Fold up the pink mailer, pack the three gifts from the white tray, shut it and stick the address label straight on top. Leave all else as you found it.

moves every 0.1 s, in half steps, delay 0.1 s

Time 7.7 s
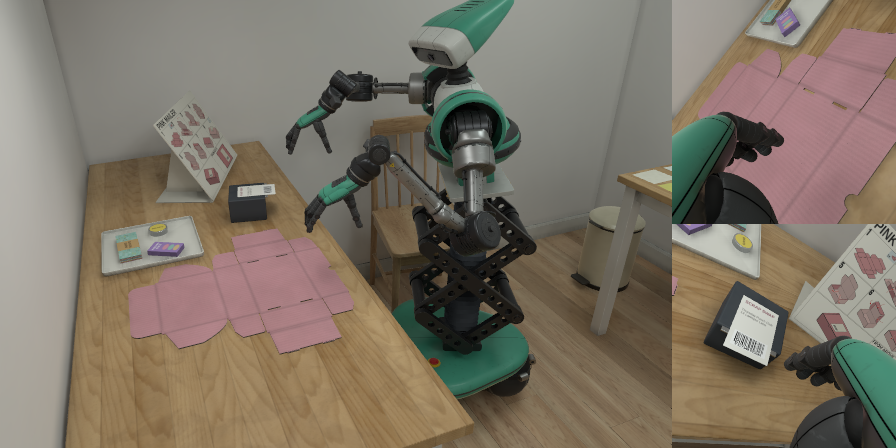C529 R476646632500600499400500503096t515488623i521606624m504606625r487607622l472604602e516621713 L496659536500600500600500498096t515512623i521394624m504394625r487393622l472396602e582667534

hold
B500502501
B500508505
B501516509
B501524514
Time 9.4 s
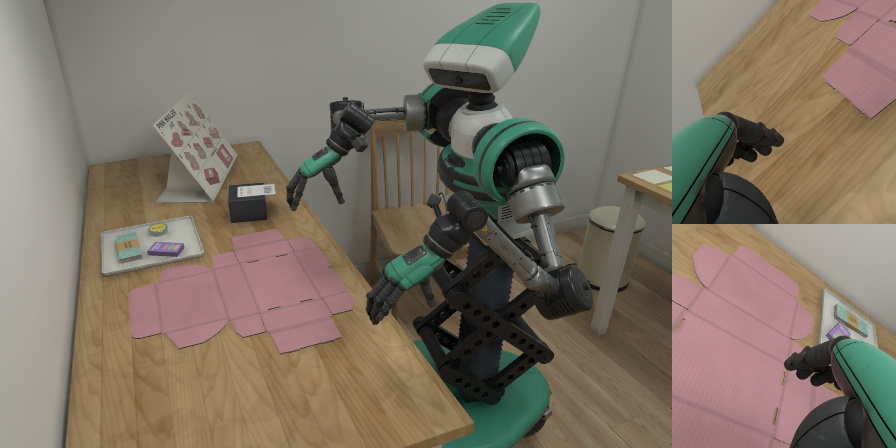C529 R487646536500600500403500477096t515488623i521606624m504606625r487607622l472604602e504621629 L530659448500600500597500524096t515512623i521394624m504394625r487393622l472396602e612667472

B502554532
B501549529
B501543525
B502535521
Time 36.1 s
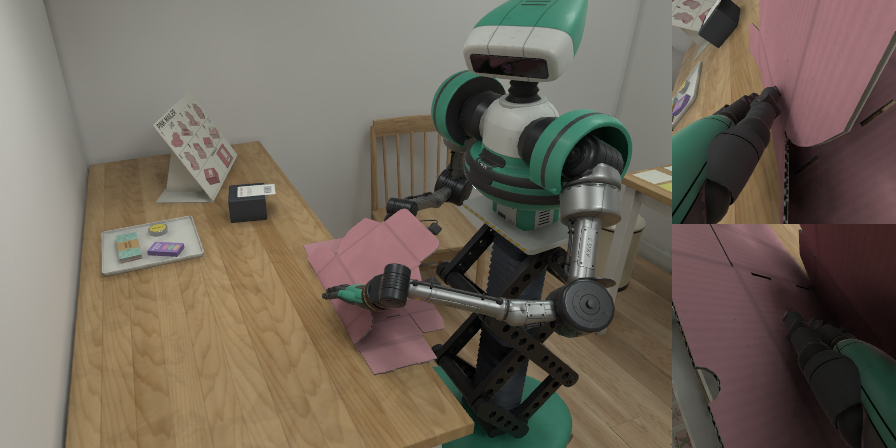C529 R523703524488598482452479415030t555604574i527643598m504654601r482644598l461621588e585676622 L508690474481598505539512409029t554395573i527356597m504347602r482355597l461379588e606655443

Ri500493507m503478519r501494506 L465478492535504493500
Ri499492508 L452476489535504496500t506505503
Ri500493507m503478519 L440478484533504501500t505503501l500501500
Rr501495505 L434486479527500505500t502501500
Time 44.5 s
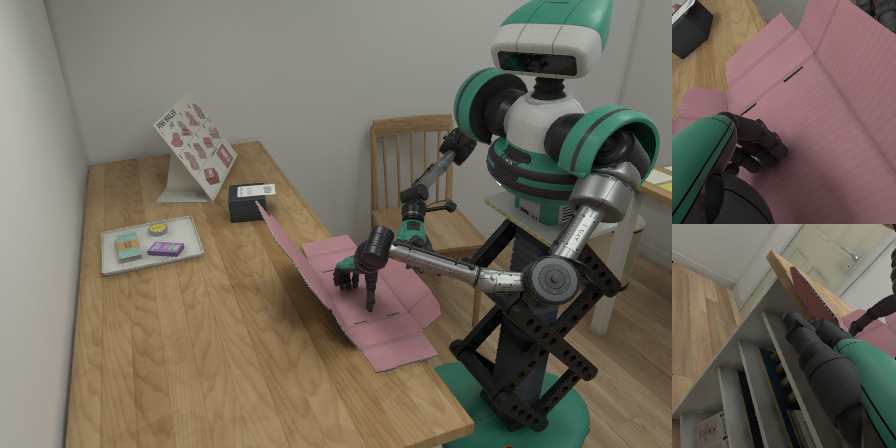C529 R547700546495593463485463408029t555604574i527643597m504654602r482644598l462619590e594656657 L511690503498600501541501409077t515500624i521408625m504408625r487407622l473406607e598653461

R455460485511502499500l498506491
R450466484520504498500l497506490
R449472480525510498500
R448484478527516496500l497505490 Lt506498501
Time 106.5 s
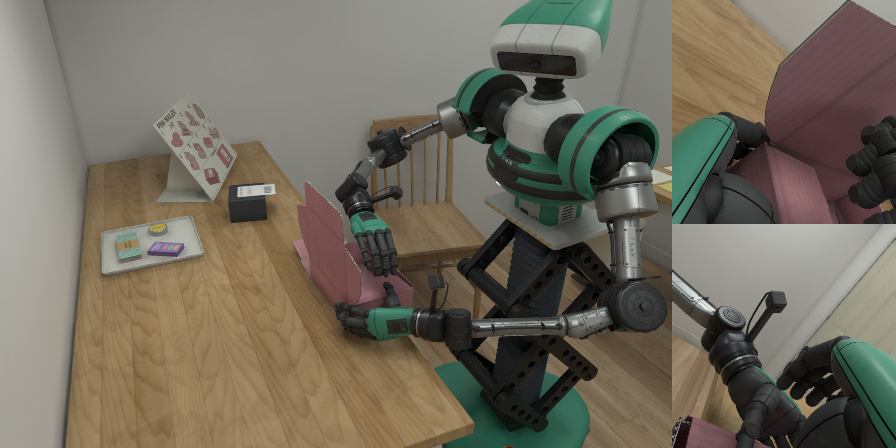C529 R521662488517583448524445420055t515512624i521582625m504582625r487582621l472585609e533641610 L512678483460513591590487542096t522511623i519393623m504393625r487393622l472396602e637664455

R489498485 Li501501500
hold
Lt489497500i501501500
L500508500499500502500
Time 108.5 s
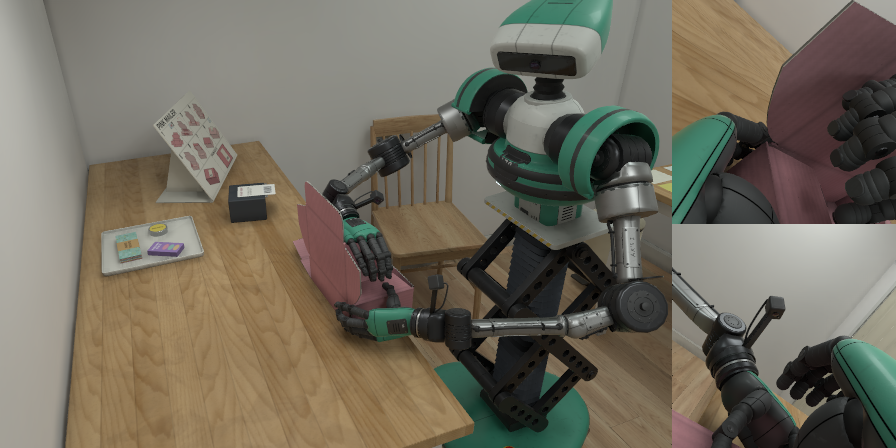C529 R519662484524582448533443425055t515512624i521582625m504582625r487582621l472585609e533641601 L512678483460513591590487542096t522509623i521394624m504393625r487393622l472396602e637664454

hold
Lt489497500
hold
Li500499499
L502508501i500498499
hold
hold
Lt489497500
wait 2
R491514508 L507510495497484500500i501498499
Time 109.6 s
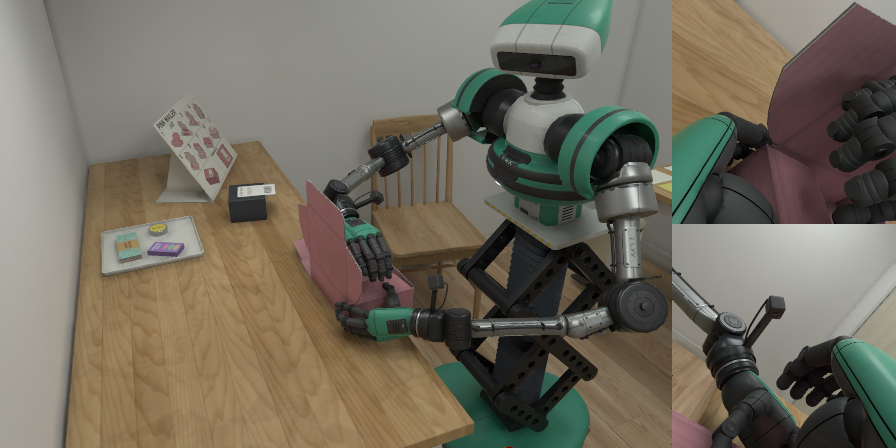C529 R519662484524582448533443425055t515512624i521582625m504582625r487582621l472585609e533641601 L512678483460513591590487542096t521509623i521395624m504393625r487393622l472396602e637664454

R482526516 L512512489497470500500t488497500
R483532514503500503500 L516512487497468503500i500497498e540480481
R492528506507500504500 L510506501499474504500t488497500e518464463
R497528500512498505500 L507506504497478503500i500496498e493432437
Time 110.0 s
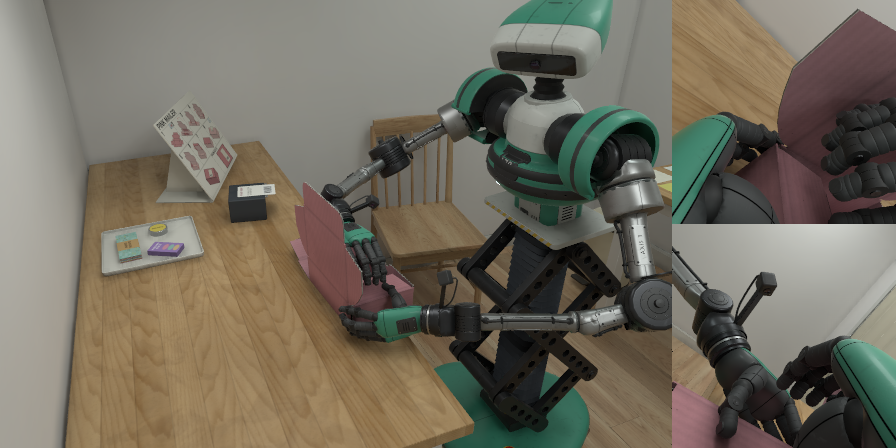C529 R516666487523583449534444425055t515512624i521582625m504582625r487583621l472585609e534643601 L513678481444513582581487557096t522508623i521396625m504393625r487393622l472396602e643660451

R500532497518500507500 L513506500497474503500i500495498e480416431
R502534491525500511500 L518508491497466503500i500494497e486432452
R506534490532500514500t500497500 L518510494497470500500i500497499
R505526488534500515500e483456470 Li500499500
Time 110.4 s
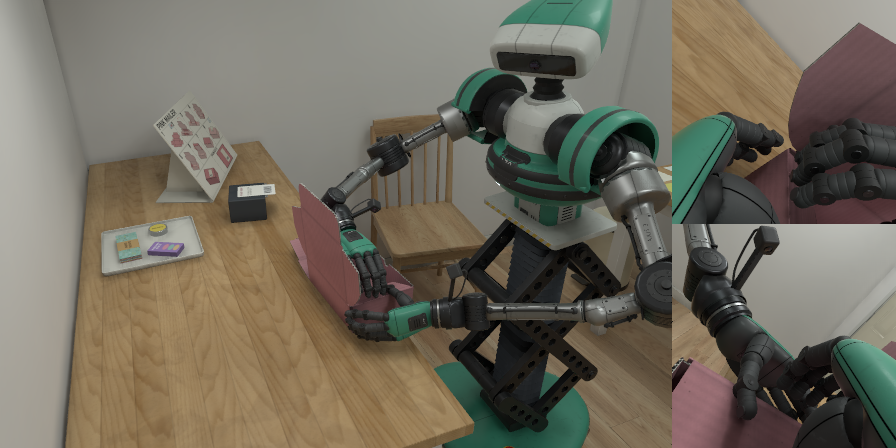C529 R516673486518590461537457418053t515514624i521582625m504582625r487583621l472585609e533640599 L515678479429513569568487572095t521504624i521394624m504393625r487393622l472396602e640644438

R505522488533500517500t500496500 Lt488502499
R502522488533500517500 Li500501500
R502530491530500514500t499498500 L500510500
R501540496527500512500
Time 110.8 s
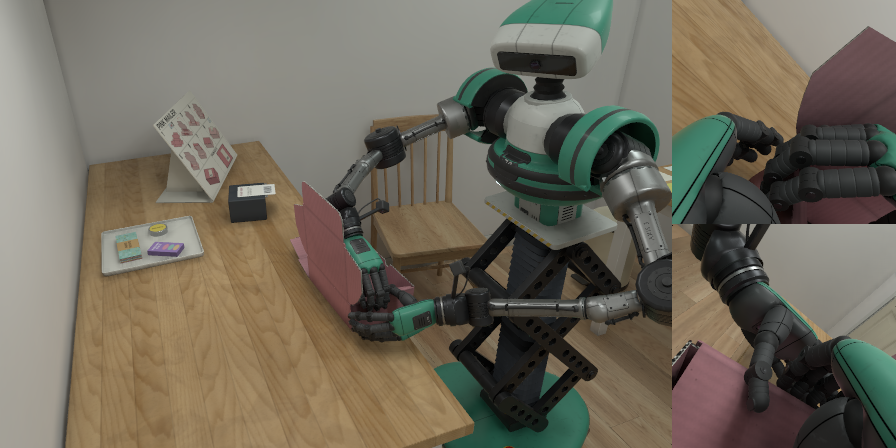C529 R517678485508598483541482410057t515511624i521582625m504582625r487583621l472585609e530632592 L516678479426514566565487575095t521504624i521394624m504393625r487393622l472396602e640643437

R500548500519500508500 L502510501
R499548504510500506500i500499500m500499500r500499500l500499500 Lt488503498
R497538503t500505500i500498500r500495500l500494500 L503508500
Rt501510500i500496500m500498500r500494500l500494500 L503506497
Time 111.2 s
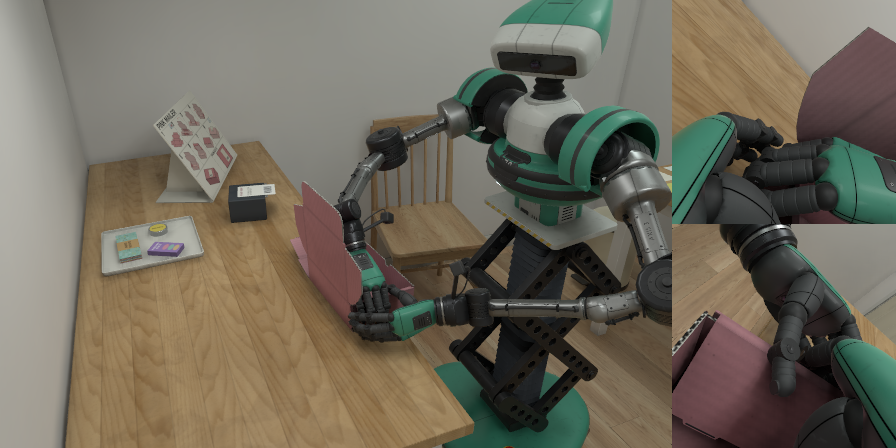C529 R516687485502600495541495409058t515508624i521582625m504582625r487582621l472585609e531631586 L516678478426513566565486575095t520504624i521394624m504393625r487393622l472396602e640643437

R498506499500500500500t501511500i500496500l500498500 L504504493t489502499
R500504500t501512500i500496500m500497500r500497500l500498500 L505502491
R501504498t500512499i500495500m500496500r500498500 L505500488
R501502496t499513498i500495499m500496499r500497500 L505500488t492501499
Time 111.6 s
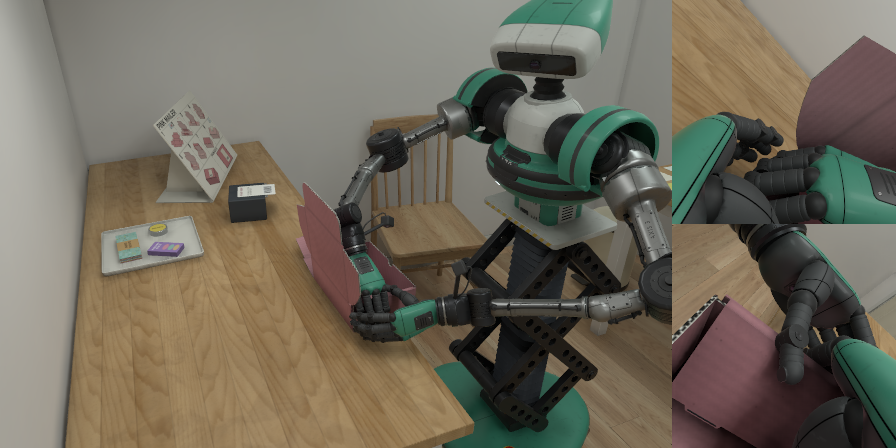C529 R516688485501600495541495409048t517515625i521577625m504579625r487576621l472581609e531632586 L517677478426514566565487575096t518505624i521394624m504393625r487393622l472396602e641642436

Rt499514498i500494499m500495499r500496500l500497501 L503498490
R500502497t498515498i500493499m500496499r500498500 L503498490
R500502497t498516497i500492499r500498500 L502494488499500502500t494502499
Rt498517497i500492499m500497500r501497500 L502490488t496502499
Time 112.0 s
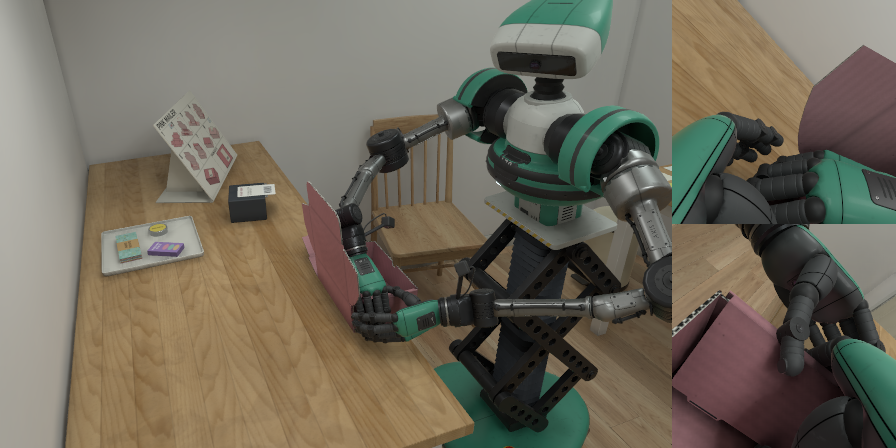C529 R517689485502600495541495409043t518517625i521575625m504575625r487575622l472579609e531632586 L518677476426514566565487575096t514506624i521394624m504393625r487393622l472396602e642641436

R500502497t498518497i500490499m500495500l501500500 L502484491t497501499
Rt498519496 L501482493t499500499
R501504498t498521495i499489498m500494499r500497499 L500486494t502503500
R501504498t500516496i499487497m500493498r500497499l499500500 Lt504505500
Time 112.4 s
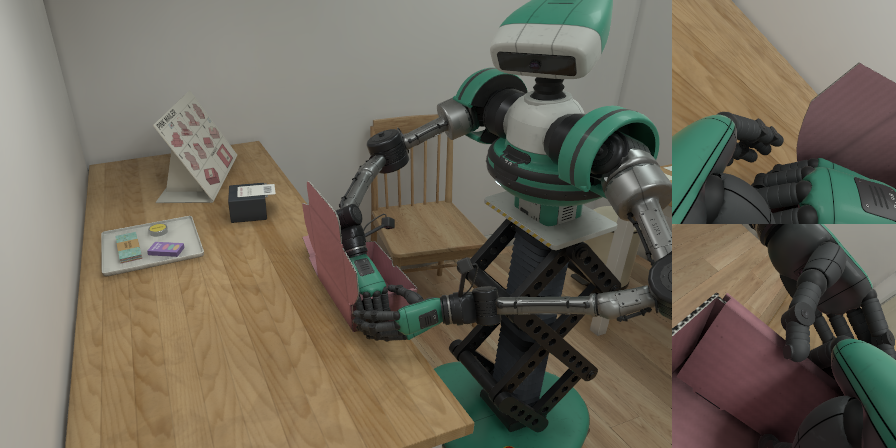C529 R517689484502600495541495409027t516529623i521571625m504571625r488572622l473579609e532632585 L518674474426514566565488575096t511507622i521394624m504393625r487393622l472396602e643639435

Rt501512497i499486497m500493499 L500498500
R501502498t502513497i500486497
Rt502515496i500486497r500499500
R501504498t502518494i500485496m500494498r500499500
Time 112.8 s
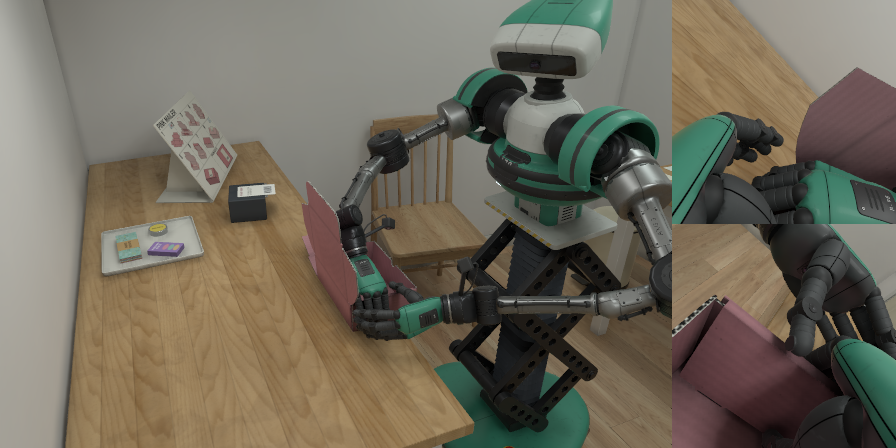C529 R517689484502600495541495409023t515530623i521568625m504568625r488570621l472579609e532632585 L518673474426514566565488575096t515512623i521394624m504393625r487393622l472396602e644638435

Rt502520494i500484496m500493498r500498500l500499500
R501502498507500504500t503521493
R503500497519500508500t503522493i499483495m501493498r500498500
R501500496522500508500t503523492i499482495m501492498r500498500l500499500
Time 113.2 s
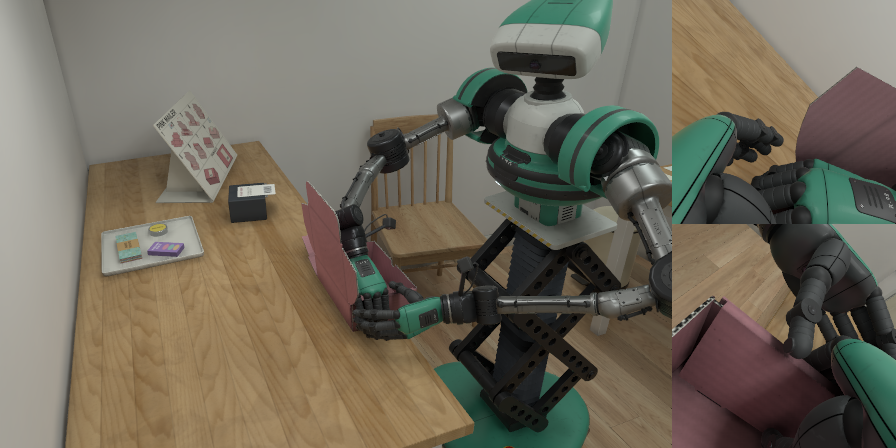C529 R517689484501600498541498409021t516531623i522567625m504567625r488568621l472578609e532631584 L518673474426514566565488575096t515512623i521394624m504393625r487393622l472396602e644638435

R500500497513500506500t503524491i499482494m500492497r500498500
Rt503524490i499483494m500493498r500498500
Rt504523490i499485494m500494498r500498500l500499500
Rt503519492i499486495m500495499r500498500
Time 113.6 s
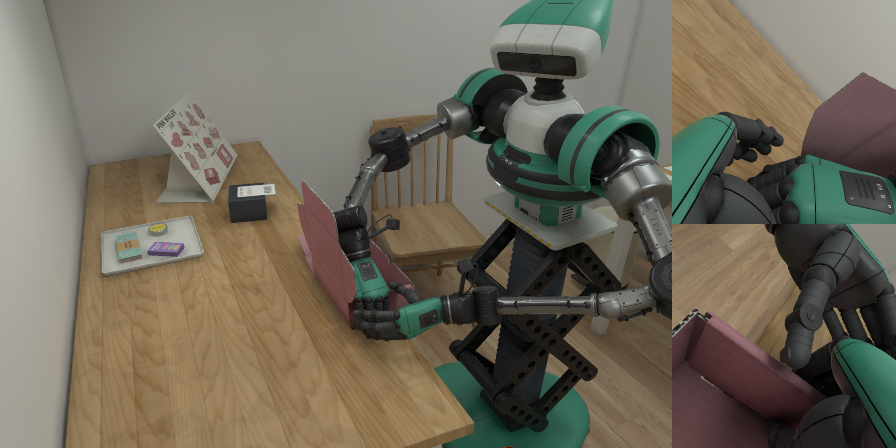C529 R517689484497600506541507409005t516540621i521559623m504560623r488565621l472577609e532629580 L518673474426514566565488575096t515512623i521394624m504393625r487393622l472396602e644638435

Rt503520491i499485494m500494498r500498500l500499500
Rt504522490i499484494m500493498r500498500l500499500
R501498498t504524489i500483494m501493498r500497500 L503498500
Rt504525488i500482493m501492497l500498500 L503496500
